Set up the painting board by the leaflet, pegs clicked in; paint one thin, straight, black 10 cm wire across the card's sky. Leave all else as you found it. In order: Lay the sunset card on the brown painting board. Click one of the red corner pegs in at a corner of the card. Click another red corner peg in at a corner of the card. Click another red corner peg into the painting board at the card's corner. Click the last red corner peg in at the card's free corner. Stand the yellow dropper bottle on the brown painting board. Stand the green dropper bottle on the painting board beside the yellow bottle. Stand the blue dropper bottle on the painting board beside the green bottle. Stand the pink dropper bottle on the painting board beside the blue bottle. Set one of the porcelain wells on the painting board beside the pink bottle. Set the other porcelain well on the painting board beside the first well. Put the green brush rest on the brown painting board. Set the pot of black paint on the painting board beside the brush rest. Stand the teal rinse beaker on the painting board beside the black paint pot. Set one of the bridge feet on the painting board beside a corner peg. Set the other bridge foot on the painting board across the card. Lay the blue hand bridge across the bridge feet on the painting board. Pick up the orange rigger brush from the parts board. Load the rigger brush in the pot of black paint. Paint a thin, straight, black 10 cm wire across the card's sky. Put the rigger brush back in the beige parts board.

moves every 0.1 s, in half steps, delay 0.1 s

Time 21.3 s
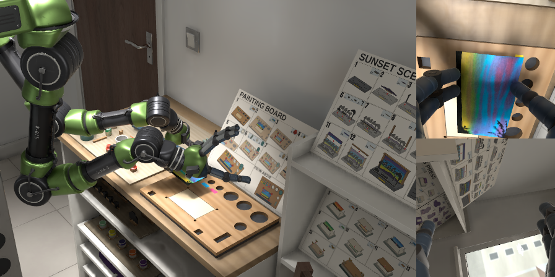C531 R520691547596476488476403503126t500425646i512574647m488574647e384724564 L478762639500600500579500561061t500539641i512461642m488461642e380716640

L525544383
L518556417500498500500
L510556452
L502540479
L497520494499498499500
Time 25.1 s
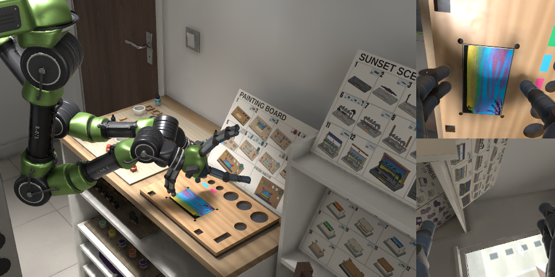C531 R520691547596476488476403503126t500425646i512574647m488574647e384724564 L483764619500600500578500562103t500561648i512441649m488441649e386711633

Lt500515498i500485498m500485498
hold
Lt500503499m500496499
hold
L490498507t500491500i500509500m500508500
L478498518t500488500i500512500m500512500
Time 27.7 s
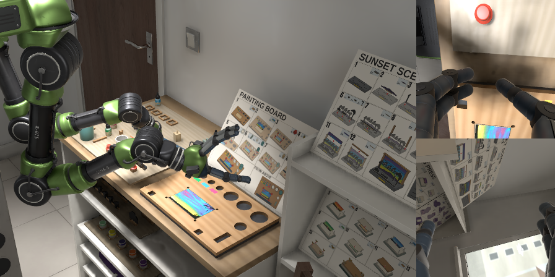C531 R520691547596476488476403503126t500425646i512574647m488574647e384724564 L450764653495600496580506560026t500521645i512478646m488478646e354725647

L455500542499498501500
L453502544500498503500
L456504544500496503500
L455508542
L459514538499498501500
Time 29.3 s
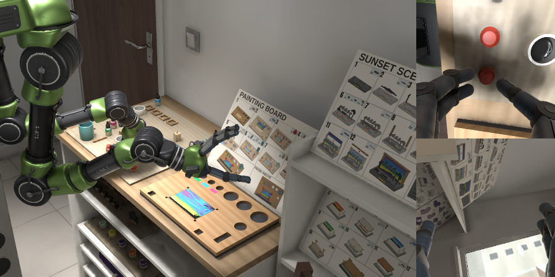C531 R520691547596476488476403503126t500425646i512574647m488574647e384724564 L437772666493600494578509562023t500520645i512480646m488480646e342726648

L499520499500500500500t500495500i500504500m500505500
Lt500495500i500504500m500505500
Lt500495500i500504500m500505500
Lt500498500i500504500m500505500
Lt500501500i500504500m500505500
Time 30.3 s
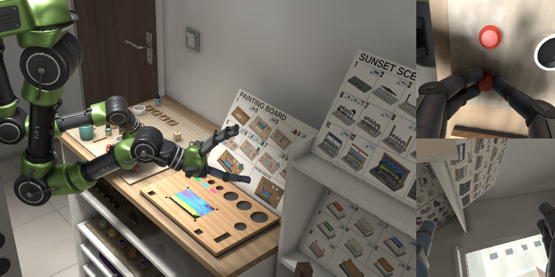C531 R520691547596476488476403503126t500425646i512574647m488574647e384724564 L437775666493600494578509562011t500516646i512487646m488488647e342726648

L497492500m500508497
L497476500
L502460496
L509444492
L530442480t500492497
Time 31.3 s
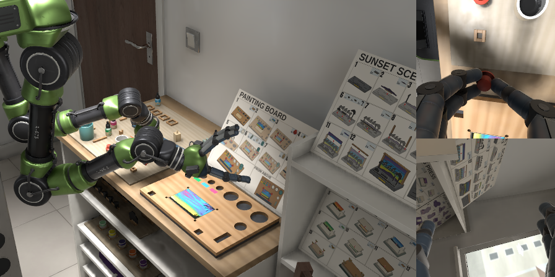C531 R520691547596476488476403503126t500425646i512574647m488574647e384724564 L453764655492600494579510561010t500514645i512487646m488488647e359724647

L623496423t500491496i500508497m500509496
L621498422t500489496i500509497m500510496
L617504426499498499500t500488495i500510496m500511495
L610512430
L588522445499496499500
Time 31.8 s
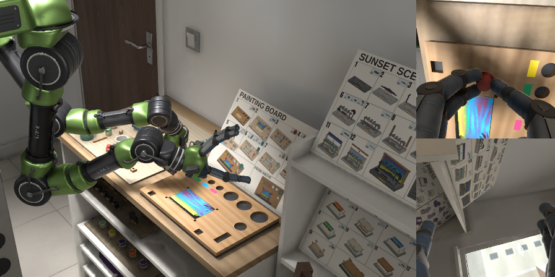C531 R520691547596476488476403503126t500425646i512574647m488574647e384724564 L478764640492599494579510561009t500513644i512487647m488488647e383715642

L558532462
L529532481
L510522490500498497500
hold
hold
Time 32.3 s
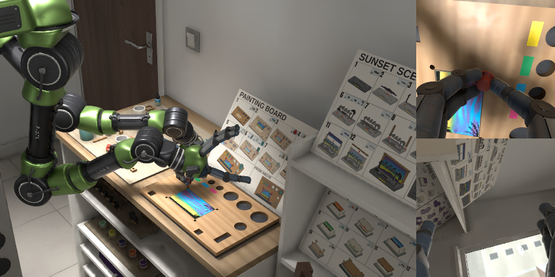C531 R520691547596476488476403503126t500425646i512574647m488574647e384724564 L486769635492600494578510562009t500513644i512487647m488488647e390709640

hold
hold
L498500504497500503500
L500502506496500504500
L500504506496500504500
L500504503
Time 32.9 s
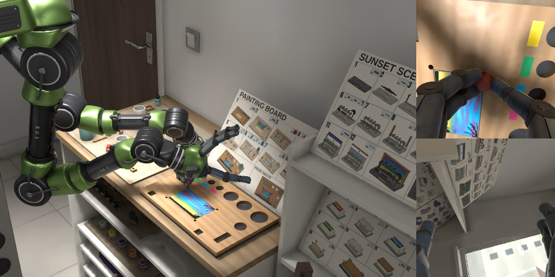C531 R520691547596476488476403503126t500425646i512574647m488574647e384724564 L486770636491599492578512562009t500513644i512487647m488488647e392709640

L499506501
L497506500
L497508500
L497508500
hold
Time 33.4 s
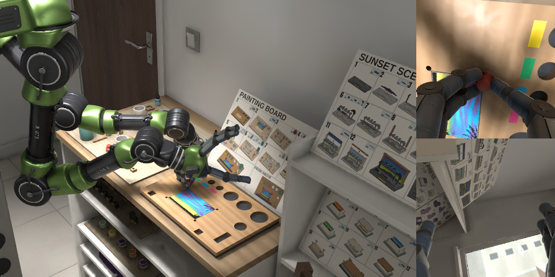C531 R520691547596476488476403503126t500425646i512574647m488574647e384724564 L486772636491599492578512562009t500513644i512487647m488487647e392709640

hold
hold
hold
L499506501499500501500
L499510501
L499514501497500503500
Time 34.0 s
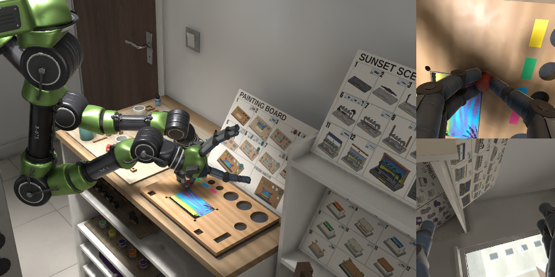C531 R520691547596476488476403503126t500425646i512574647m488574647e384724564 L486772635490599491578513562009t500512644i512486647m488487647e392708640

L499518501
L497520503497500503500
L497522503497500503500
L497522503
L496524501
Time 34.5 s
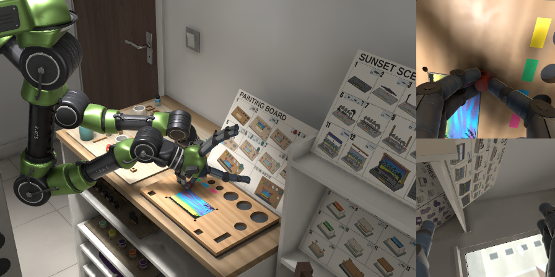C531 R520691547596476488476403503126t500425646i512574647m488574647e384724564 L487774636489599490577515561008t500511643i512485647m488486647e394707641

hold
hold
L494516500
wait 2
L494506500503500497500
L493496498504500496500t500493498m500513495
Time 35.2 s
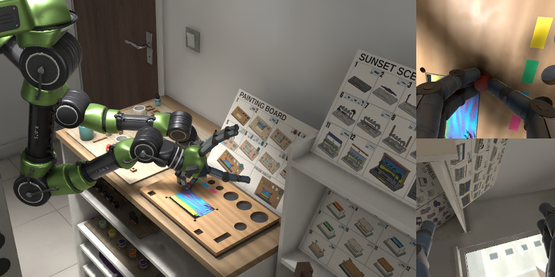C531 R519691547596476488476403503126t500425646i512574647m488574647e384724564 L487775636489599489578516561008t500510642i512485647m488485647e394707641

L493494498t500497500i500508497m500508497
Lt500506502i500500499m500499499
Lt500511502i500494499m500493499
L494498500501500499500t500512502i500492500m500492500
Lt500510501m500493500
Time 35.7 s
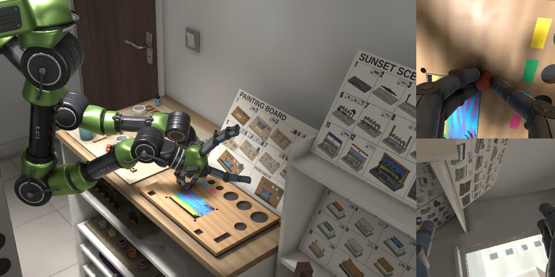C531 R520691547596476488476403503126t500425646i512574647m488574647e384724564 L486774636490599491578513561020t500519645i512481646m488481646e392708640

Lt500507501i500497500
Lt500506501i500499500
L499498501t500505501
L496480501
L490462507
L468450522500498500500t500501501
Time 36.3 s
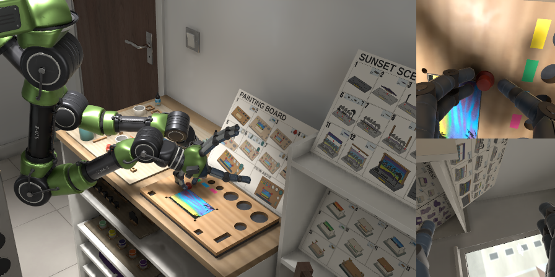C531 R520691547596476488476403503126t500425646i512574647m488574647e384724564 L486773636490599492578513562031t500526646i512478647m488478647e392709640

L439452541501494499500t500497500
L409464561501492499500
L390478576501488499500
L380488582501488499500
L376496587501486499500
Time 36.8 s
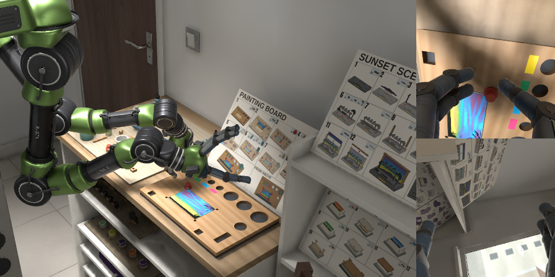C531 R520691547596476488476403503126t500425646i512574647m488574647e384724564 L472765645492599492575511565029t500524646i512478647m488478647e376718645

L376498587501484501500
L374500588501482501500
L374500585501480501500
L374500585503478500500
L377502582503476500500
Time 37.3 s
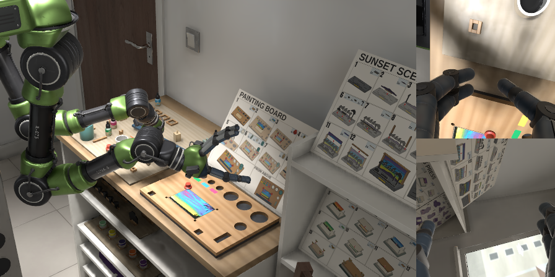C531 R520691547596476488476403503126t500425646i512574647m488574647e384724564 L448765663494599492567510574029t500524646i512478647m488478647e353725649

L386506580503476500500
L406516564503480500500
L433522546503486500500
L461518526
hold
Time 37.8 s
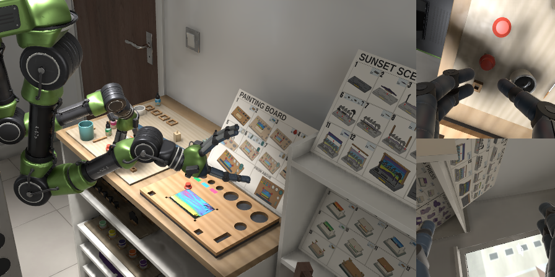C531 R519690547596476488476403503126t500425646i512574647m488574647e384724564 L429767676495600492556509582029t500524646i512478647m488478647e339726648

hold
hold
hold
L496518496500498500500
L496534493t500495500i500504500m500504500
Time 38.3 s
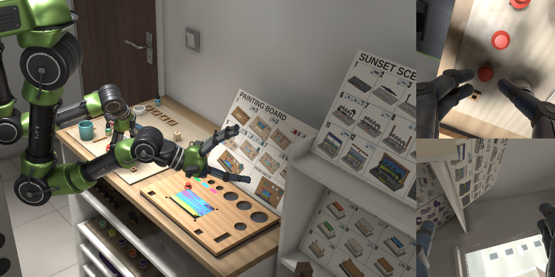C531 R520691547596476488476403503126t500425646i512574647m488574647e384724564 L428769677495600493555509583029t500524646i512478647m488478647e338726648

L496540493t500494500i500505500m500505500
L497534497i500505500
L499520499500500500500t500494500i500505500m500505500
Lt500494500i500505500m500505500
Lt500494500i500505500m500505500
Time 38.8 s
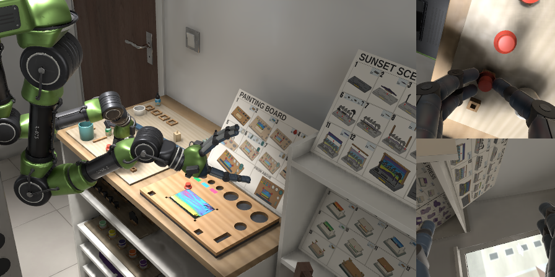C531 R520691547596476488476403503126t500425646i512574647m488574647e384724564 L428775676495600493555509583014t500516646i512485647m488484647e337726647

Lt500500499i500505500m500505500
Lt500501499i500505500m500505500
Lt500496498i500501499m500502499
Lt500490497i500504498m500504498
Lt500485495i500507496m500508496
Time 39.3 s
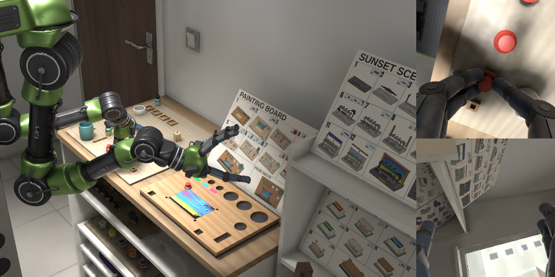C531 R520691547596476488476403503126t500425646i512574647m488574647e384724564 L428775676495600493555509583011t500515645i512488647m488487647e337726647

Lt500485495i500510496m500510496
Lt500486494i500510496m500510496
L496492498
L496476498
L500456494500498500500t500487495
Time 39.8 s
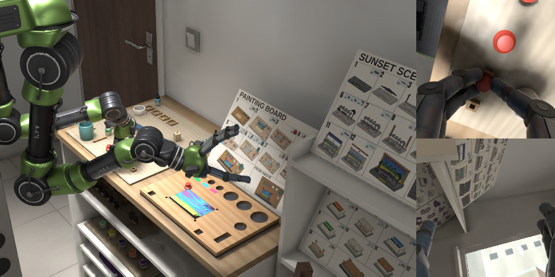C531 R520691547596476488476403503126t500425646i512574647m488574647e384724564 L428774676495600493555509583009t500513645i512487647m488486647e337726647

L507436490500494500500
L529432475500490500500
L558438457499486501500
L588454436499484501500
L606470423499482501500
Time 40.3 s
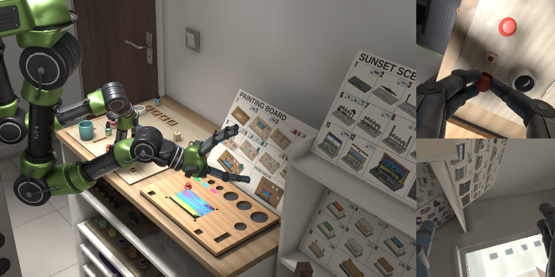C531 R519690547596476488476403503126t500425646i512574647m488574647e384724564 L435763671495600492549509587009t500512645i512487647m488486647e346726649

L614484414500482500500
L617490412500480500500
L617494412500478500500
L617496412499476499500
L614498414499474499500
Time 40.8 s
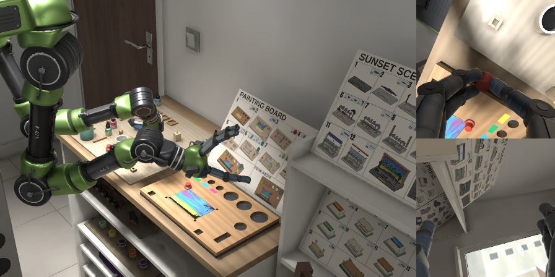C531 R520691547596476488476403503126t500425646i512574647m488574647e384724564 L458761654496600491536509593009t500512645i512487647m488486647e370721646

L612498417499474499500
L599500427500476500500
L578502440501480499500
L551502461501486499500
L526500478500492497500
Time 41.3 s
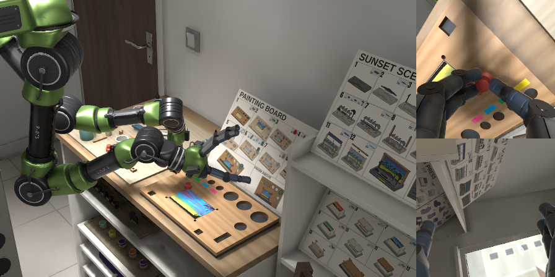C531 R520691547596476488476403503126t500425646i512574647m488574647e384724564 L477761640497600491522509597009t500512644i512487647m488486647e390710640

hold
L500498500499498499500
L499498501
hold
B500499500
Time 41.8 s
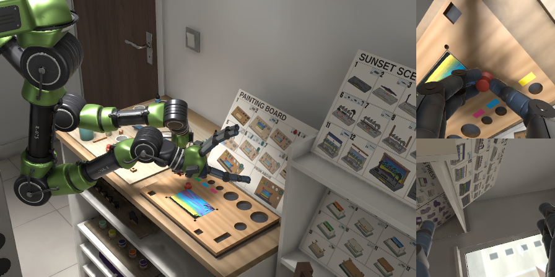C531 R520691547596476488476403503126t500425646i512574647m488574647e384724564 L479761639498600491520509598009t500512645i512487647m488486647e391709639

B500493500
B501481500
B501466500
B501455500
B502447500
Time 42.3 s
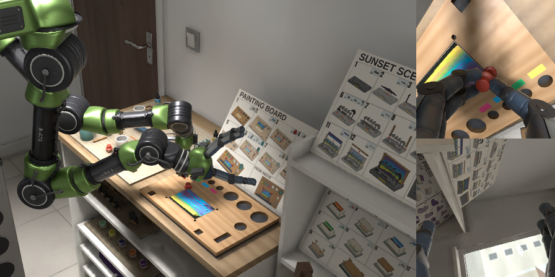C531 R526690539596475488476403503126t500425646i512574647m488574647e392724555 L486761631498600490520510598009t500512645i512487647m488486647e399709630

B502444500
B502445500
B501451500
B502461500
B501473500
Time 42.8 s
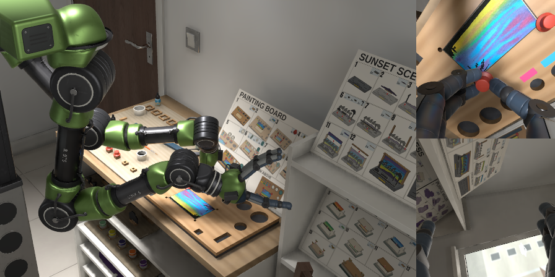C531 R545691518596476488476403503126t500425646i512574647m488574647e408724536 L504761610498600491520509598009t500512645i512487647m488486647e416709611

hold
hold
hold
hold
hold
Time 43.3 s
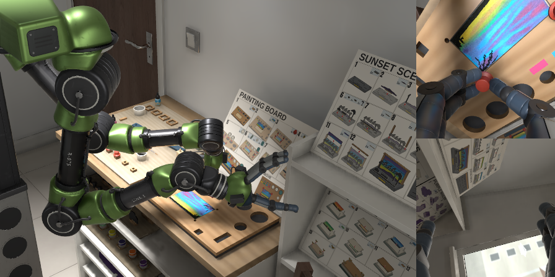C531 R545690517596475488476403503126t500425646i512574647m488574647e410724533 L505761609498600491520510598009t500512645i512487647m488486647e417709609

hold
hold
hold
hold
L494498503
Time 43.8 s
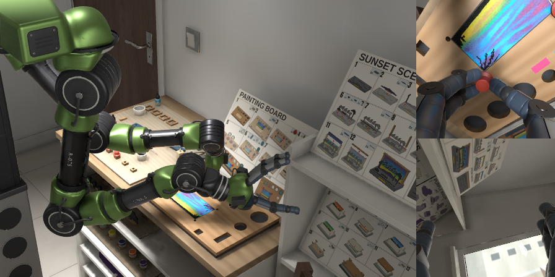C531 R546691516596476488476403503126t500425646i512574647m488574647e411724533 L506761608498600491520509598009t500512644i512487647m488486647e418709609

hold
hold
hold
L510498493500498500500
L520500486500496500500
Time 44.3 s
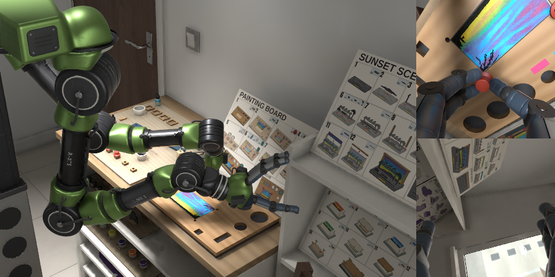C531 R546691516596476488476403503126t500425646i512574647m488574647e411724533 L506761608498600491520509598009t500512644i512487647m488486647e418709608

L523512487500494500500
L517524489
L509524495500496497500
hold
hold
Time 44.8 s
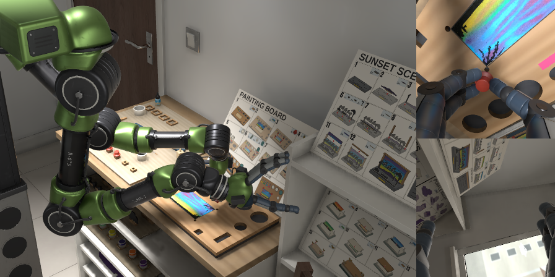C531 R546691516596476488476403503126t500425646i512574647m488574647e411724533 L509765606498600491517509598009t500512644i512487647m488486647e422706607

L497500500500500500500
hold
L497498500
L497508500497500500500
L496524501493500501500
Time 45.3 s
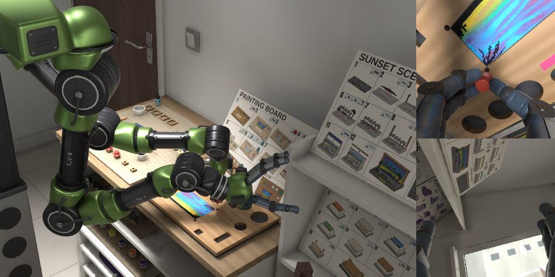C531 R546691516596476488476403503126t500425646i512574647m488574647e411724533 L509765606498600491517509598009t500512644i512487647m488486647e422706607

L494532503
L496526504
L497516503497500500500
L499508501
L497506500
